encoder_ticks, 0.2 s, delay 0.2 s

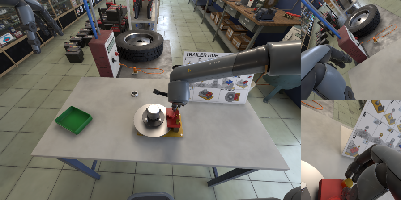R joints 98 59 -108 110 -119 70 -65, 520 -151 973, -1 2 -100, 83 -55 -2, 20, tips 17 28 123, 25 64 124, 6 65 125, -14 43 56. L joints 50 81 -10 120 81 -97 45, 529 297 1316, 0 0 -100, -100 0 0, 96, tips 17 13 122, 29 -106 123, 6 -107 125, -18 -107 121. Torso joints 727. Head -2 49. Camera 128 -3 1480, 66 -2 -75, -4 -100 0
3164,2720,820,3304,693,2849,1306,20,17,28,123,25,64,124,6,65,125,-14,43,56,2617,2975,1938,3409,2968,939,2555,96,17,13,122,29,-106,123,6,-107,125,-18,-107,121,727,2024,2603

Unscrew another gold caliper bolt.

3119,2558,865,3057,936,3110,1666,21,17,28,123,25,65,124,6,66,125,-14,41,60,2616,2975,1939,3409,2968,940,2555,96,17,13,122,29,-106,123,6,-107,125,-18,-107,121,728,2024,2602
